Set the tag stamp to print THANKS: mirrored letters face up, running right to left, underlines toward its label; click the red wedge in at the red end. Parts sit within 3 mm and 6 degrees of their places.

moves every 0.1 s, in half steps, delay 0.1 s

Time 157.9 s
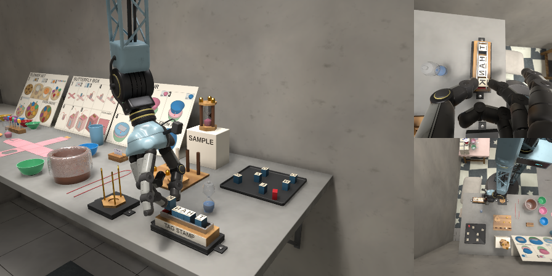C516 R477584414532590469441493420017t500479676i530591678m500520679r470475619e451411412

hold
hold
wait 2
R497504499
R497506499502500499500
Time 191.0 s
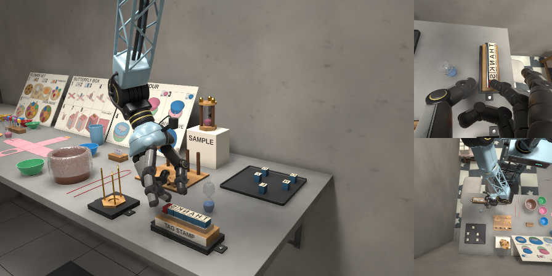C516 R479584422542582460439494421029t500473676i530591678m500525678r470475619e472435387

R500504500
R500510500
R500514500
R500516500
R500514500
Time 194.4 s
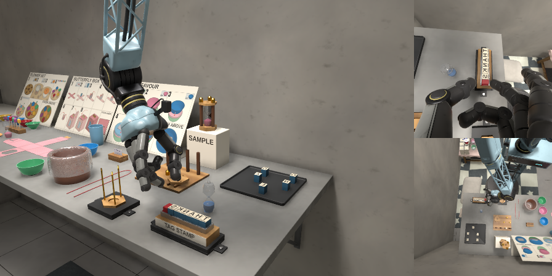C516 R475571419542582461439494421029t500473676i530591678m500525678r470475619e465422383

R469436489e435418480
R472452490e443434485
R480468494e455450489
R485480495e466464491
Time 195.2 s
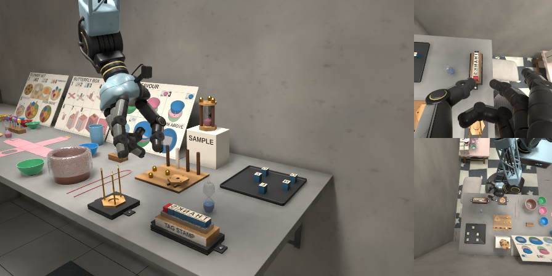C516 R466554417542582461439494421028t500473676i530591678m500525678r470475619e452405379

hold
hold
hold
hold
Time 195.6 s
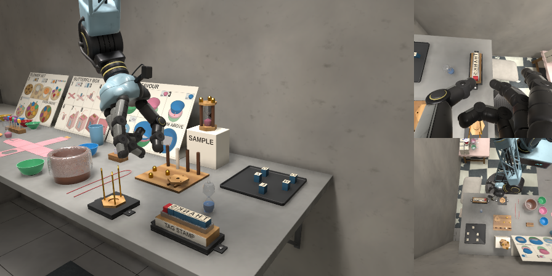C516 R466554417542582461439494421028t500473676i530591678m500525678r470475619e452405379

hold
hold
hold
hold
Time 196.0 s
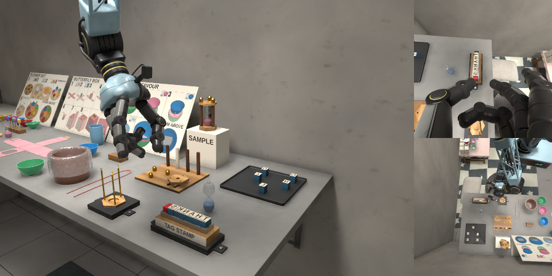C516 R466554417542582461439494421028t500473676i530591678m500525678r470475619e452405379

done
